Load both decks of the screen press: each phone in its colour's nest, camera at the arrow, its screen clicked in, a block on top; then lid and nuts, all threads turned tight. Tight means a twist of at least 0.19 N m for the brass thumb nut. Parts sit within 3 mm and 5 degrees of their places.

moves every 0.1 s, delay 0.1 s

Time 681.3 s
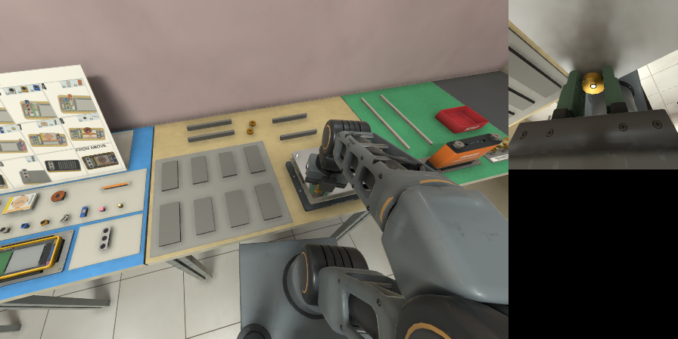C554 R544617321500600501596500470026e537538241 E496554

R499502499499558500500
R499502499500558500500
R499502499500558500500
R499502499500559500500
R499502499500558500500
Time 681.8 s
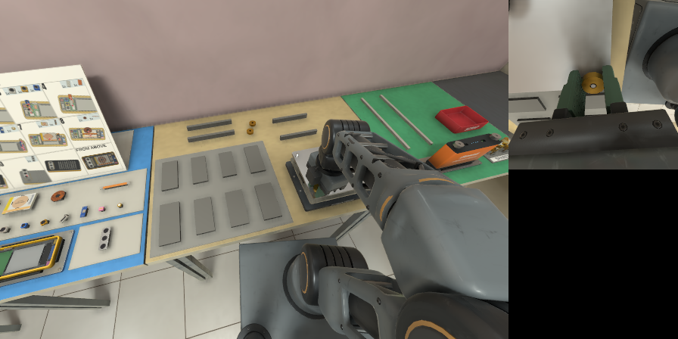C554 R544617320501600500525500403025e538538242 E496554

R499502499500558500500
R499502499501558500500
R499502499501558500500
R499502499500558500500
R499502499500556500500
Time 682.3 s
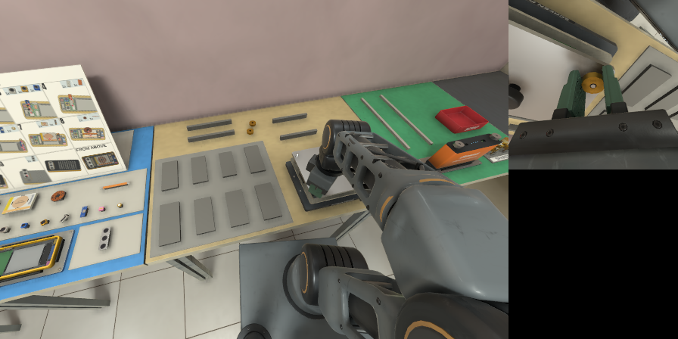C554 R544617320500600501430501429025e537538241 E496554

R499502499500549500500
R499502499500538500500
R499502499500521500500
hold
hold
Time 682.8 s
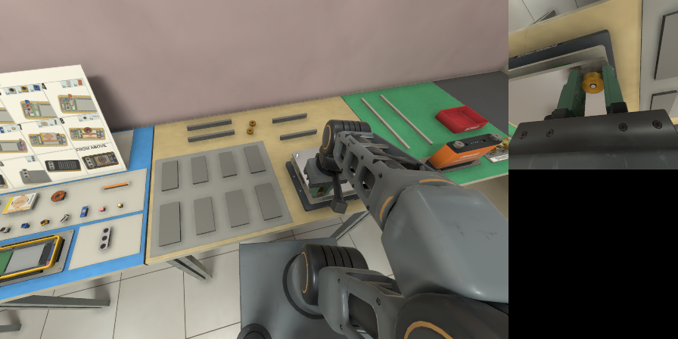C554 R544617320500600501401500485025e537538241 E496554

hold
R499501499500499500510
R500500500500498500500
R500500500500494500500
R500500500500490500500
R500500500500481500500
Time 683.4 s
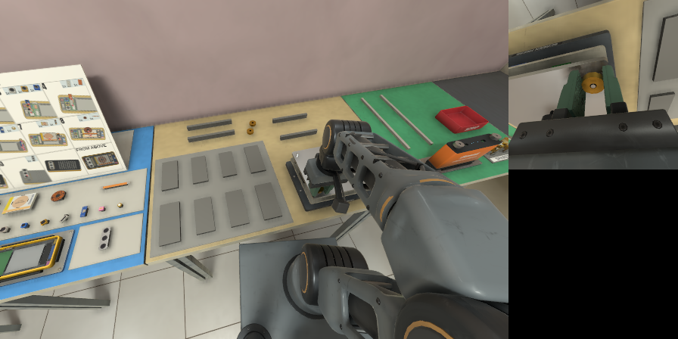C554 R545617320500600501402500479029e537538241 E496554

R500500500500472500500
R500500500500460500500
R500500500500450500500
R500500500500444500500
R500500500500444500500
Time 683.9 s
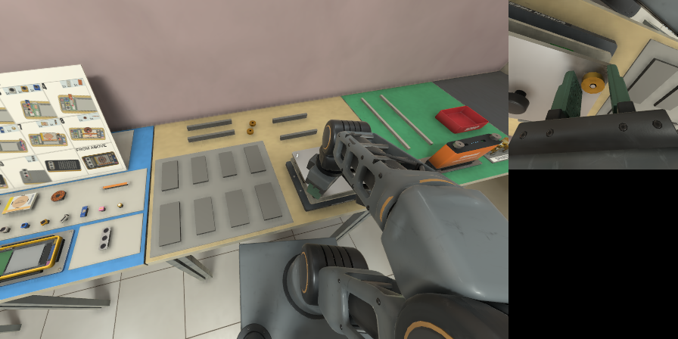C554 R544617320500600501436501424035e537538241 E496554

R500500500500443500500
R500500500500443500500
R500500500500443500500
R500500500499442500500
R500500500499443500500
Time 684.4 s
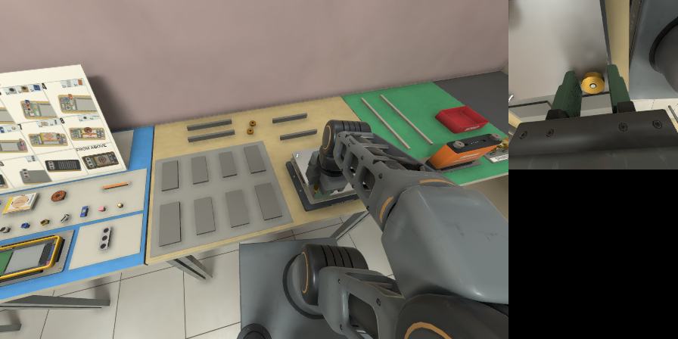C554 R544617320500600501531501405035e537538241 E496554

R500500500500443500500
R500500500500443500500
R500500500500443500500
R500500500500444500500
R500500500500443500500
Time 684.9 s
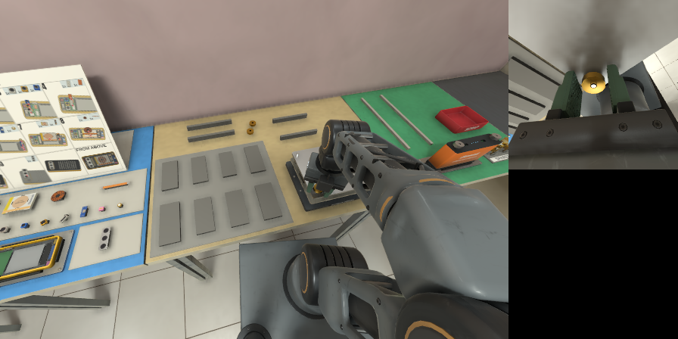C554 R544617320500600501597500477035e538538241 E496554

R500500500500442500500
R500500500499442500500
R500500500500444500500
R500500500500444500500
R500500500500443500500
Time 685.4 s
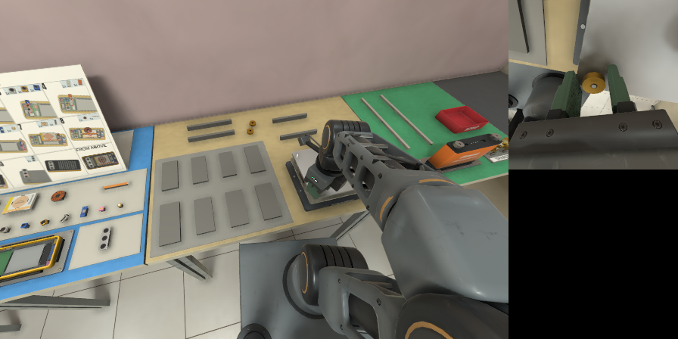C554 R544617320500600501571499571035e538538241 E496554

R500500500499443500500
R500500500500442500500
R500500500500442500500
R500500500500443500500
R500500500500443500500
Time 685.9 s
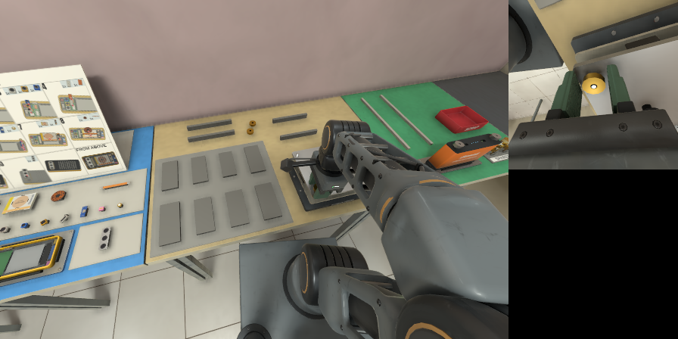C554 R544617320500600501476499597035e538538241 E496554

R500500500500444500500
R500500500500444500500
R500500500499453500500
R501500500500465500500
R501500500500480500500
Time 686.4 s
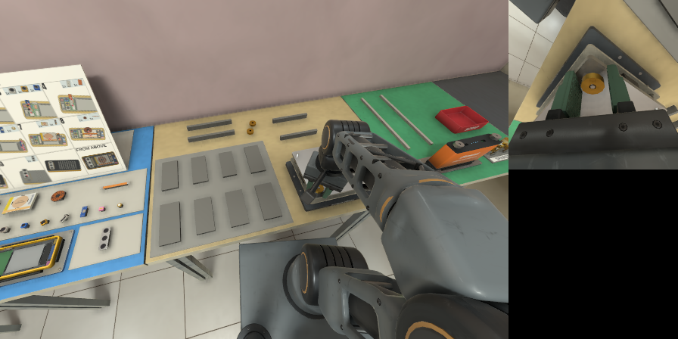C554 R544617320500600500408500540035e538538241 E496554

R500500500
hold
hold
R500500500500500500485
hold
hold
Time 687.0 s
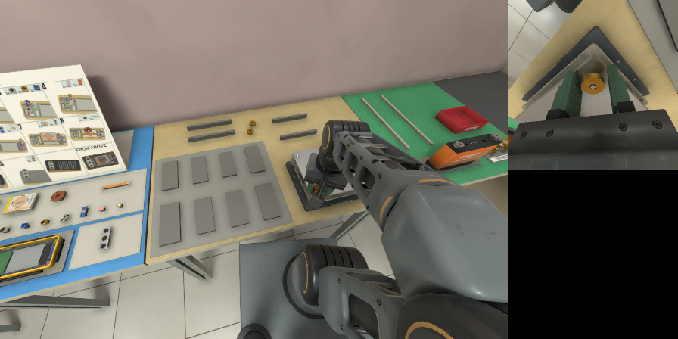C554 R544617320500600501404500530035e538538241 E496554

hold
hold
hold
R500500500500502500500
R500500500500513500500
R500500500500526500500
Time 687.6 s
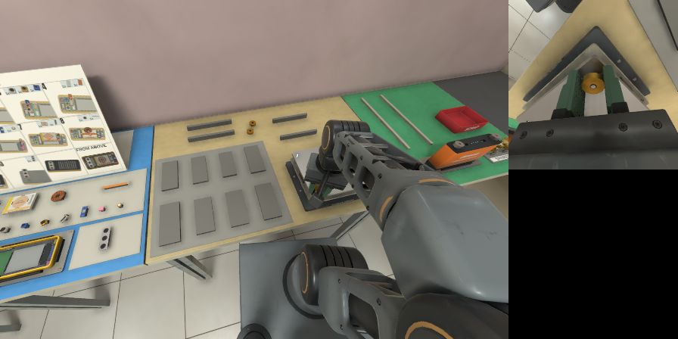C554 R544617320501600501405500532026e538538241 E496554

R500500500500541500500
R500500500500552500500
R500500500500557500500
R500500500500558500500
R500500500500558500500
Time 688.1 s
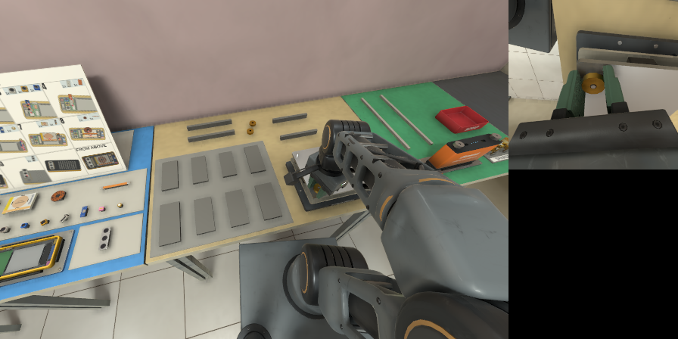C554 R544617320500600500459500591026e538538242 E496554

R500500500500557500500
R500500500500558500500
R500500500500559499500
R500500499500559499500
R500500499500557500500
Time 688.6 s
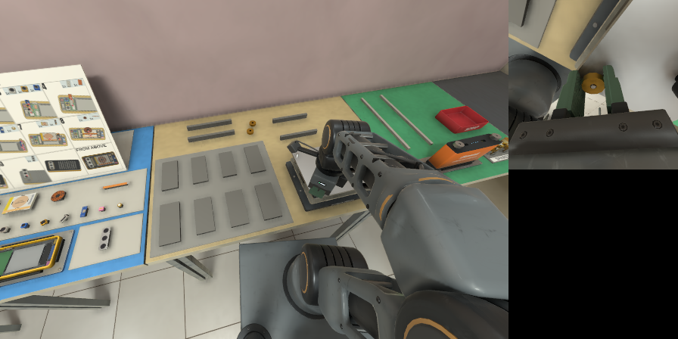C554 R544617321500600500558500582026e538538242 E496554

R500500499501558500500
R500500499500558500500
R500500499500558500500
R500500499500557499500
R500500499500557500500
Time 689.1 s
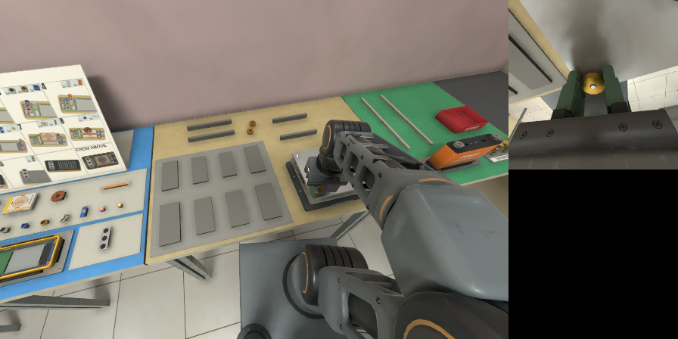C554 R544617321500600501600500492026e537538241 E496554

R500500499500557500500
R499500499500558500500
R499500499500558500500
R499500499500557500500
R499500499500558500500
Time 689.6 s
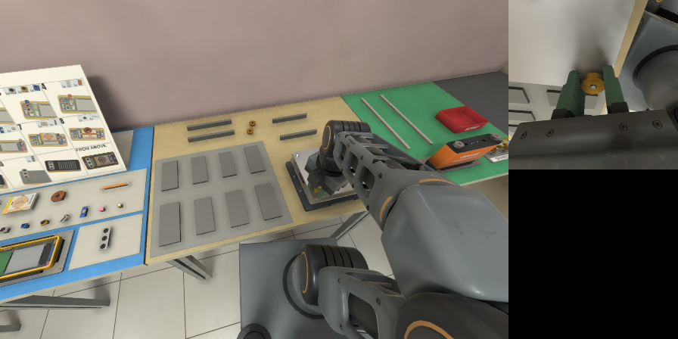C554 R544617320500600501545501411026e537538241 E496554

R499500499500559500500
R499500499500558500500
R499500500500558500500
R499500500500558500500
R499500500500558500500
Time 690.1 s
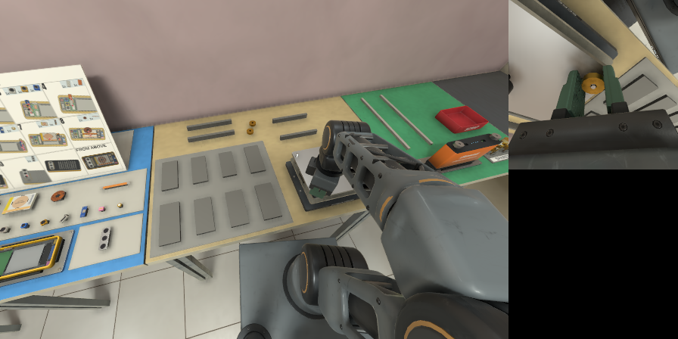C554 R545617320500600501446501416026e537538242 E496554

R499500500500556500500
R499500500500548500500
R499500500500535500500
R499500500500520500500
hold
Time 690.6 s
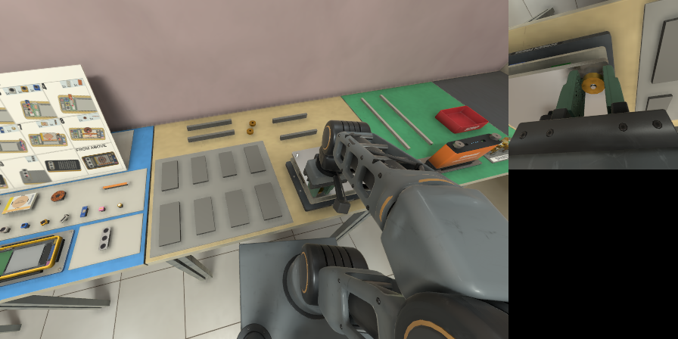C554 R544618320500600501402500482026e537538242 E496554

hold
R500500500500500500500
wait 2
R500500500500499500510
R500500500500497500508
R500500500500494500500
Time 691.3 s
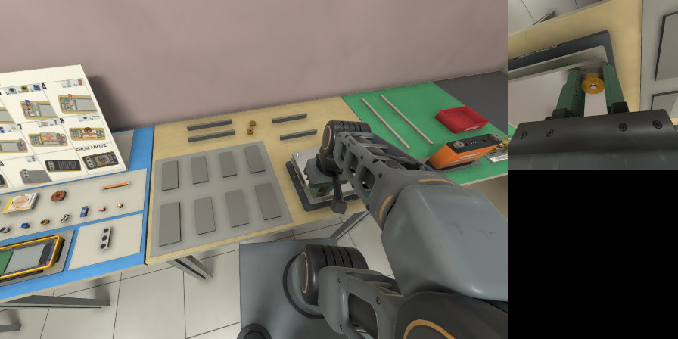C554 R545618320500600501401500484027e537538242 E496554

R500500500500490500500
R500500500500481500500
R500500500500471500500
R500500500500460500500
R500500500500450500500
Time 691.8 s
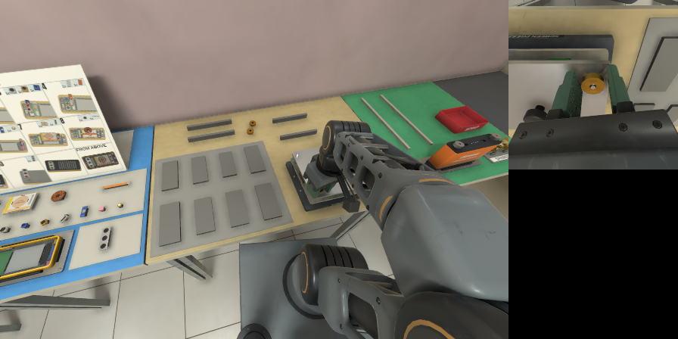C554 R545618320500600501412500452034e537538242 E496554

R500500500500445500500
R500500500500443500500
R500500500500443500500
R500500500500443500500
R500500500500443500500
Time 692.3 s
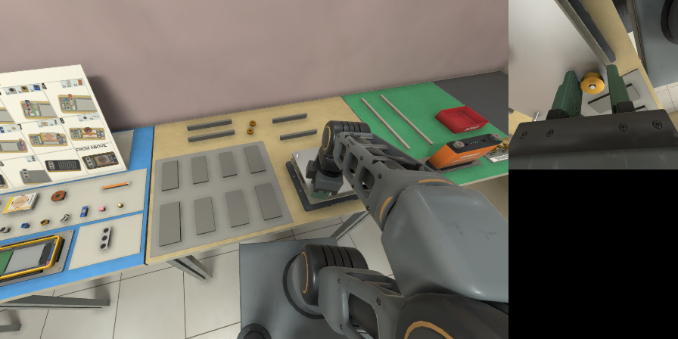C554 R544618320500600501492501400034e538538241 E496554

R500500500500443500500
R500500500499443500500
R500500500499443500500
R500500501500444500500
R500500500500443501500
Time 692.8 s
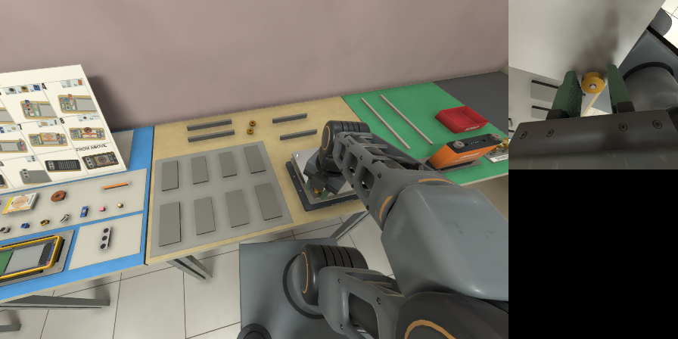C554 R544618320500600500580500440034e538538242 E496554

R500500500500443500500
R500500500500444500500
R500500500500443500500
R500500500500443500500
R500500500500443500500
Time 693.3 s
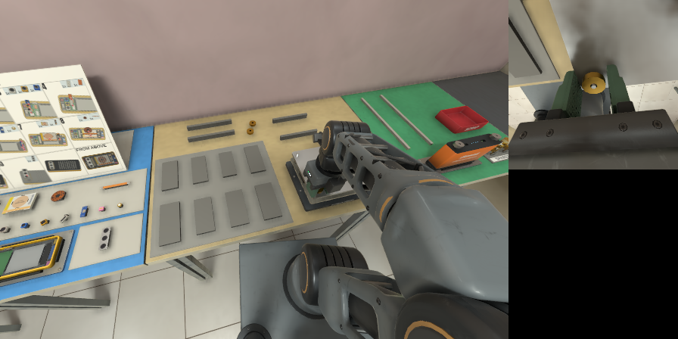C554 R544618320500600501593500537034e538538241 E496554

R500500500500443500500
R500500500500443500500
R500499500500443500500
R500499500500444500500
R500500500500443500500
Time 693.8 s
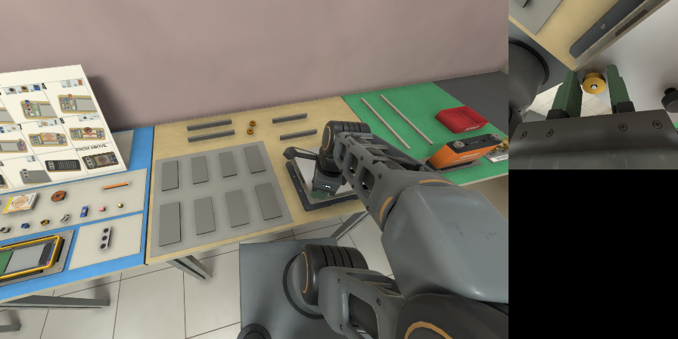C554 R544617320500600501517499598034e537538241 E496554

R500500500500443500500
R500500500500443500500
R501500500500444500500
R501500500500445500500
R500500500500453500500
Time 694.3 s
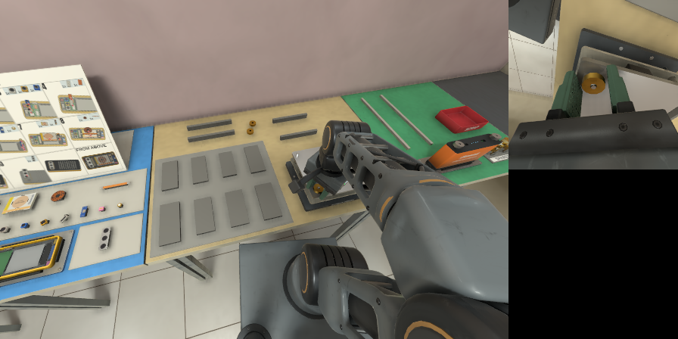C554 R545618320500600501426499567034e537538241 E496554

R500500500500465500500
R500500500500480500500
R500500500500493500500
hold
hold
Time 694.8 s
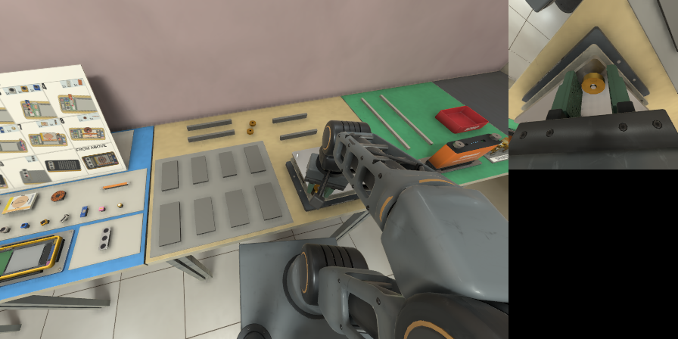C554 R544618320500600501404500530034e537538241 E496554

R500500500500500500486
hold
hold
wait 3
R500500500500507500500
R500500500500519500500
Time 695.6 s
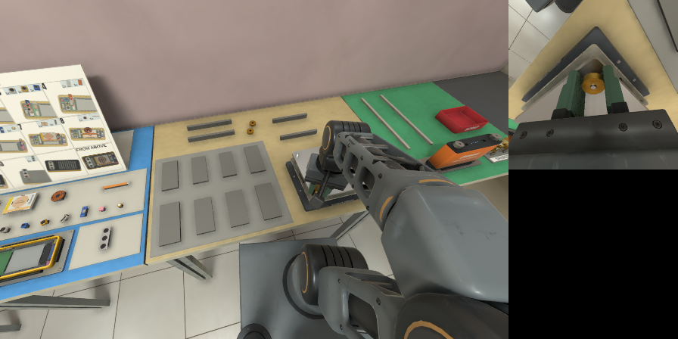C554 R544618320500600501404500529026e537538241 E496554

R500500500500534500500
R500500500500547500500
R500500500500554500500
R500500500500557500500
R500500500500558500500
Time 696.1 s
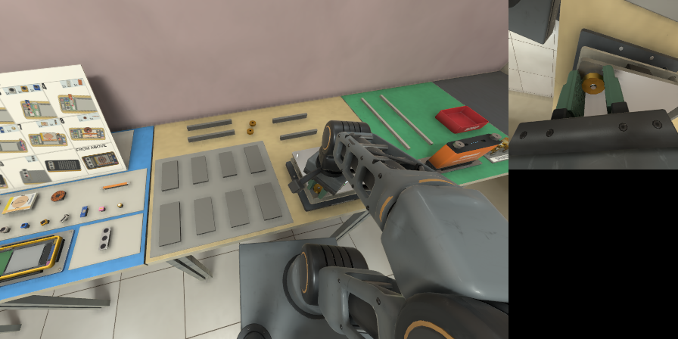C554 R544618320500600501441499581026e538538241 E496554

R501500500500558500500
R501500500500557500500
R501500499500558500500
R501500499500558500500
R501500499500559500500
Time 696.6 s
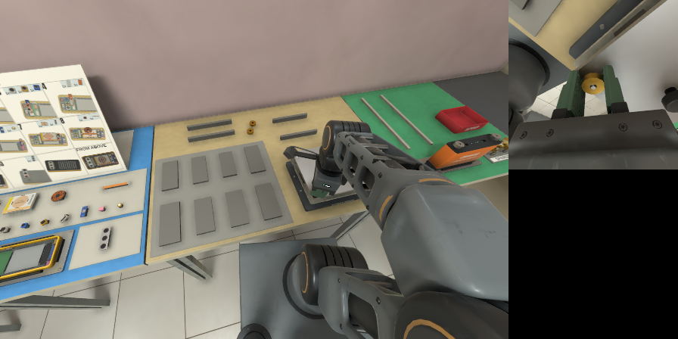C554 R544618320500600501539499592026e538538241 E496554

R500500499500559500500
R500500499499558500500
R500500499499558500500
R500500499500557500500
R500500499500558500500
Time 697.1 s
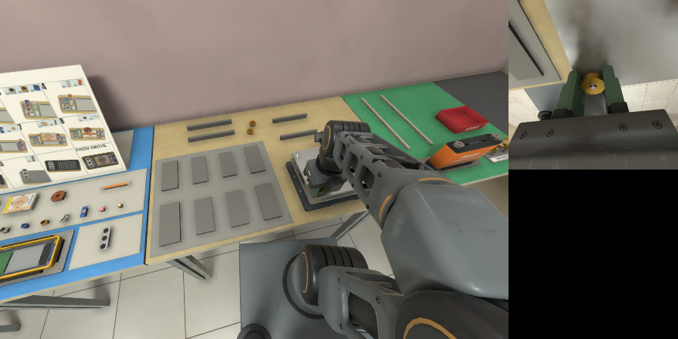C554 R544618321500600501599500513026e537538242 E496554

R500500499500558500500
R500500499500559500500
R500500499500559500500
R499500499500558500500
R499500499500557500500
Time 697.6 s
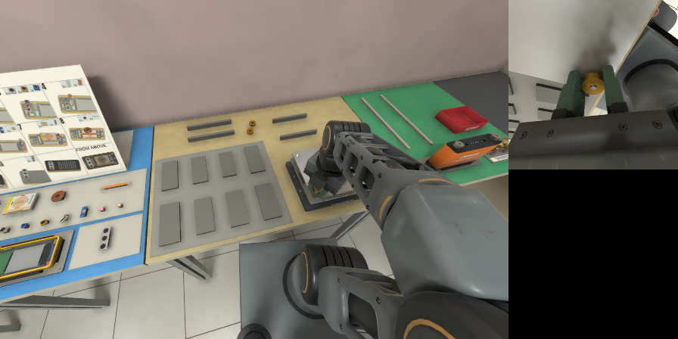C554 R545618321500600501561501421026e537538242 E496554

R499500499500558500500
R499500499500559500500
R499500499500557500500
R499500500500558500500
R499500500500558500500
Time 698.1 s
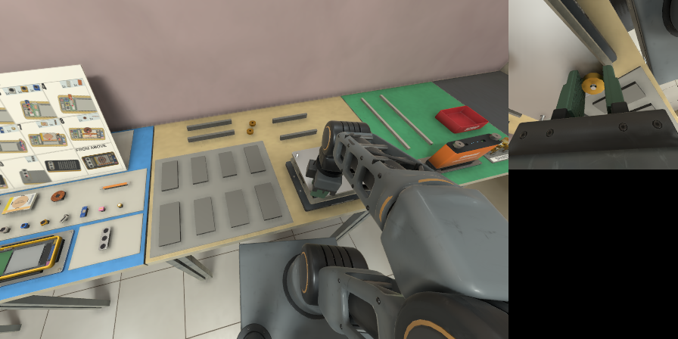C554 R545618320500600501464501407026e537538242 E496554

R499500500500558500500
R499500500500553500500
R499500500500543500500
R500500500500529500500
R500500500500513500500
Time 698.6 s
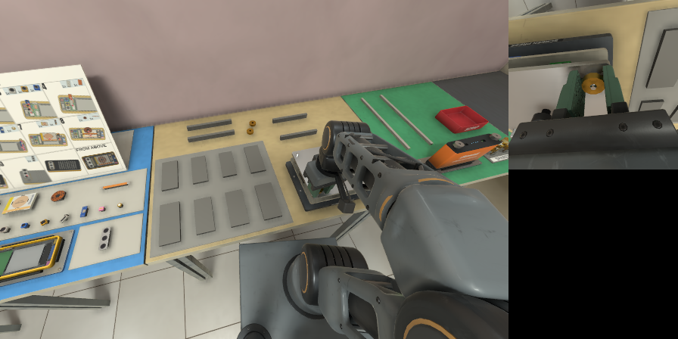C554 R544618320500600501403500475026e537538242 E496554

hold
hold
R500500500500499500510
R500500500500498500508
R500500500500494500500
R500500500500489500500
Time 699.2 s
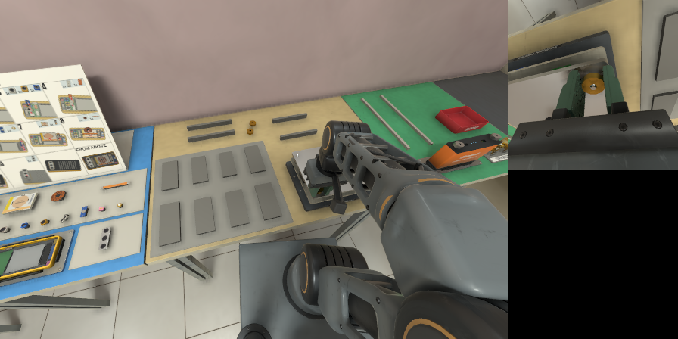C554 R545618320500600501401500485029e537538242 E496554

R500500500500481500500
R500500500500472500500
R500500500500459500500
R500500500500450500500
R500500500500445500500
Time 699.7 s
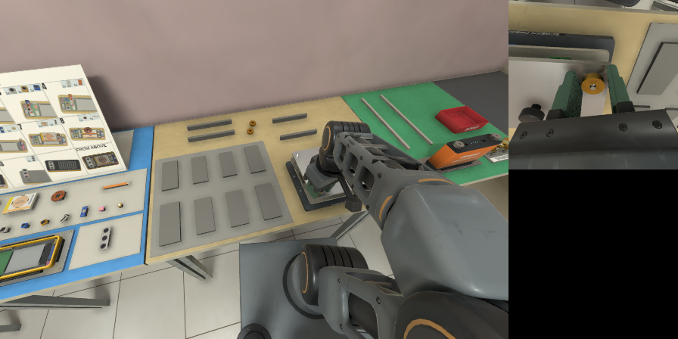C554 R545618320500600501416500445034e537538242 E496554

R500500500500443500500
R500500500500442500500
R500500500500442500500
R500500500500443500500
R500500500499443500500
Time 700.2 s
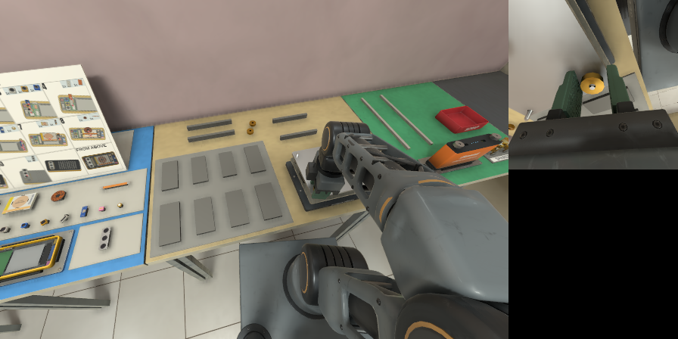C554 R544618320500600501501501400034e538538241 E496554

R500500500499443500500
R500500501500444500500
R500500500500444501500
R500500500500443500500
R500500500500442500500
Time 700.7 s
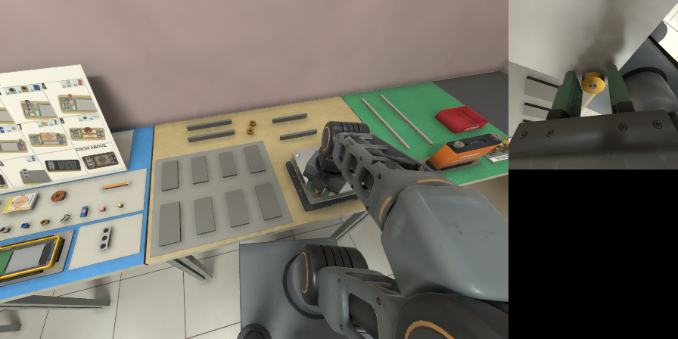C554 R544618320500600501585500448034e538538242 E496554

R500500500500443500500
R500500500499443500500
R500500500499444500500
R500500500500443500500
R500500500500442500500
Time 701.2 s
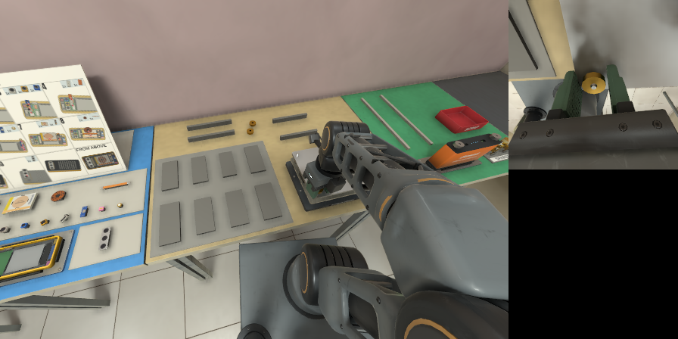C554 R544618320500600500589500545034e538538242 E496554

R500500500500443500500
R500500500500443500500
R500500500500444500500
R500500500500443500500
R500500500500443500500
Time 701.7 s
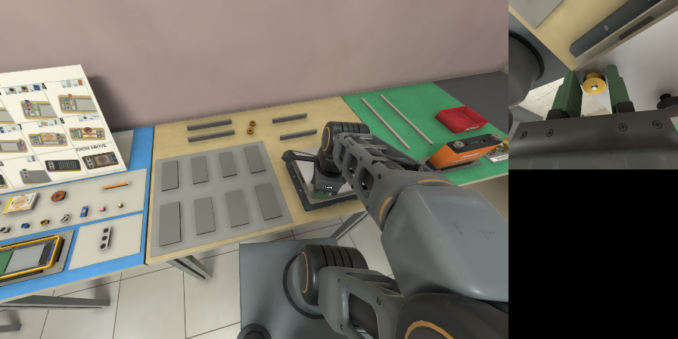C554 R544618320500600501508499600034e538538242 E496554

R501499500500443500500
R501499500500443500500
R500500500499444500500
R500500500499454500500
R500500500500464500500
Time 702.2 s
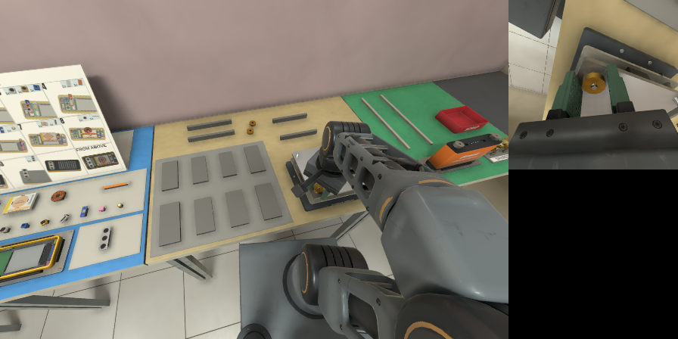C554 R545618320500600501420500560034e538538241 E496554

R500500500500480500500
hold
R500500501500499500500
R500500500
R500500500500500500466
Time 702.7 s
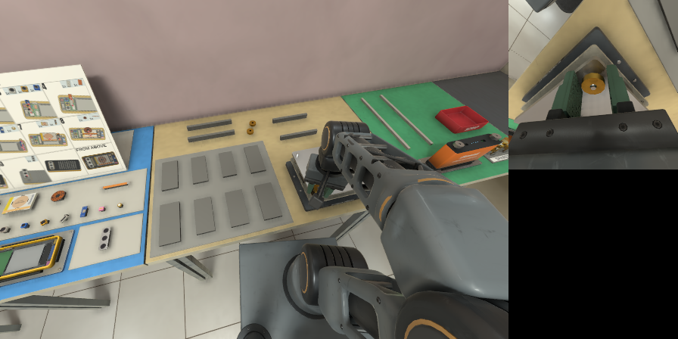C554 R544618320501600501404500530034e538538242 E496554

hold
hold
hold
hold
hold
R500500500500502501500
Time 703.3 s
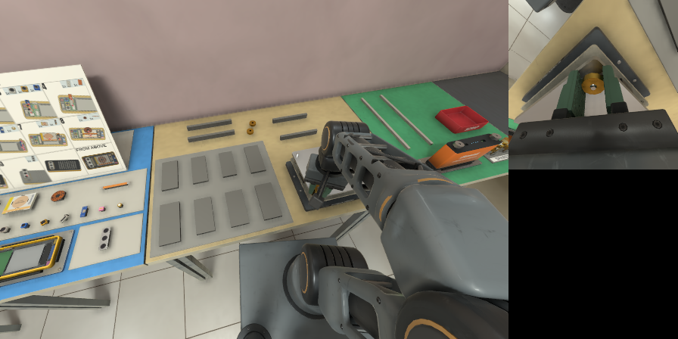C554 R544618320501600501404500529026e538538242 E496554

R500500500500512500500
R500500500500525500500
R500500500500539500500
R500500500500548500500
R500500500500552500500
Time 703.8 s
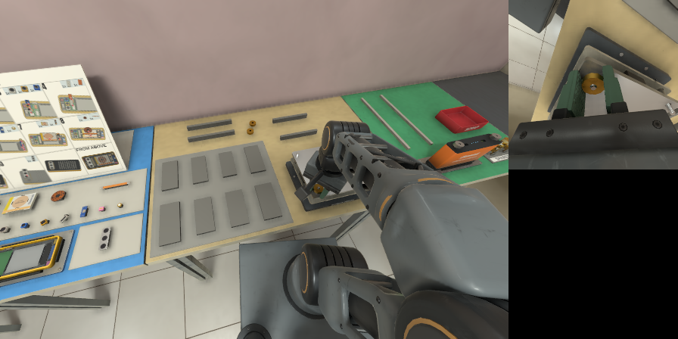C554 R544618320500600500424500565026e538538242 E496554

R500500500500554500500
R500500500500553500500
R501500499500554499500
R501500499500554499500
R501500499500554500500
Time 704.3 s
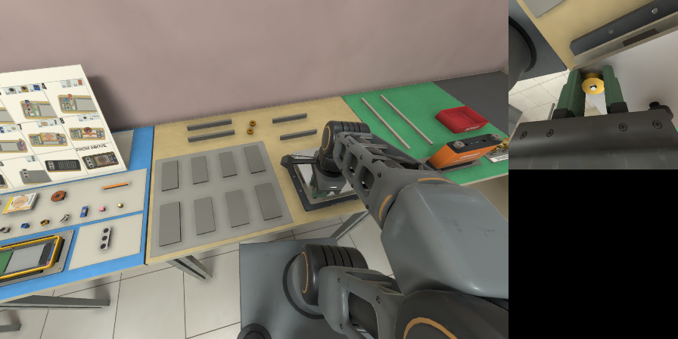C554 R544618320500600501510499600026e538538242 E496554

R501500499500554500500
R501500499500554500500
R500500499500554499500
R500500499500554499500
R500500499500554500500
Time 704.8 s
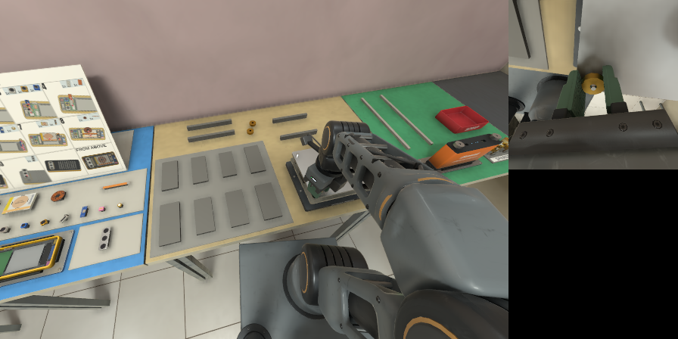C554 R544618321500600501587500549026e537538242 E496554

R500500499500554500500
R500500498500555500500
R500500498500554500500
R500500498500553500500
R500500498500554500500
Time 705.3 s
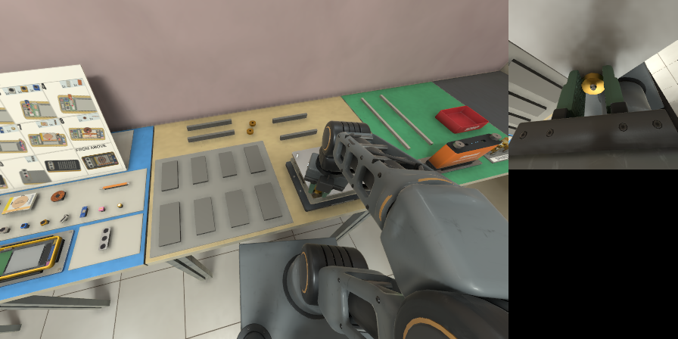C554 R545618320500600501590501456025e537538242 E496554

R500500499500554500500
R499500499500555500500
R499500499500554500500
R499500499500552500500
R499500499500544500500
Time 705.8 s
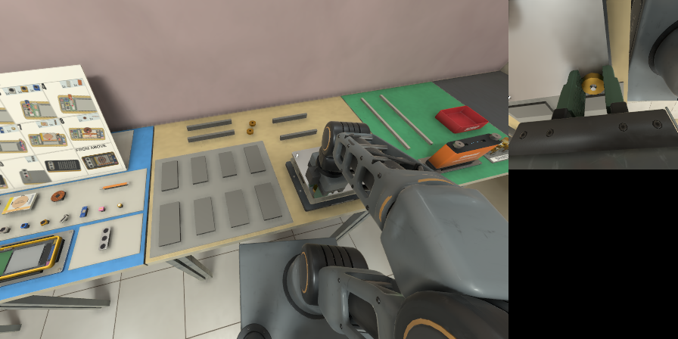C554 R545618320500600501515501401025e537538242 E496554

R499500499500536500500
R499500499500529500500
R499500499500527500500
R499500499500527500500
R499500499500527500500
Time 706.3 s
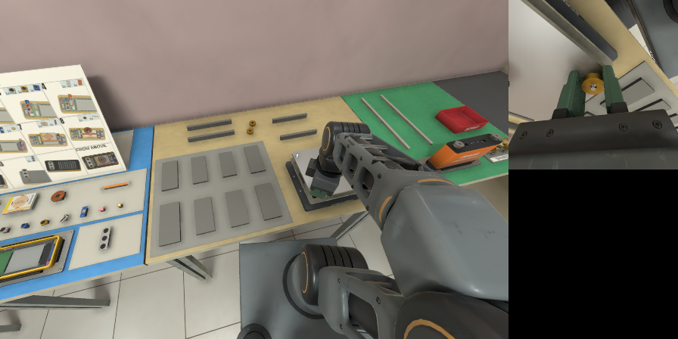C554 R545618320500600501456501410025e537538242 E496554

R499500499500527500500
R499500500500527500500
R499500500500527500500
R499500500500527500500
R499500500500527500500
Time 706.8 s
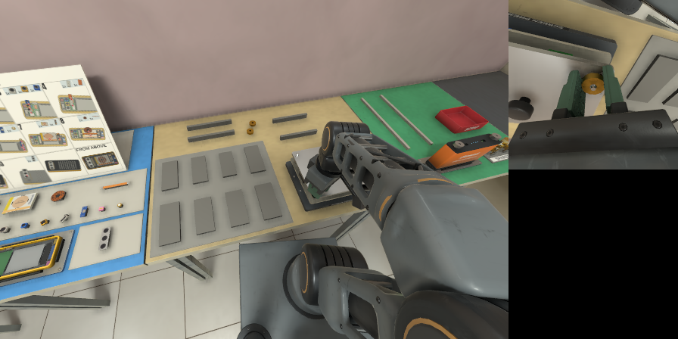C554 R545618320500600501419501441025e537538242 E496554

R499500500500527500500
R500500500500527500500
R500500499500525500500
R500500499500516500500
R500500500500507500500
